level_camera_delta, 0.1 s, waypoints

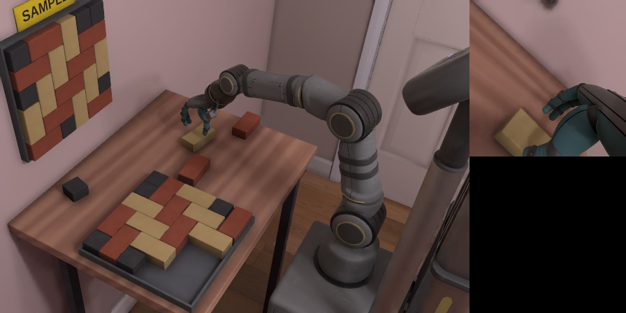R -39 880 1121, -1 100 1, -79 -1 62, 49, tips 13 9 105, 18 70 105, 4 70 105. Base. Camera 940, 5 66 75, 100 -7 0

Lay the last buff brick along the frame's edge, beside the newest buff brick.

R500501500501499501499t500500500i500500500m500501500 B500500500
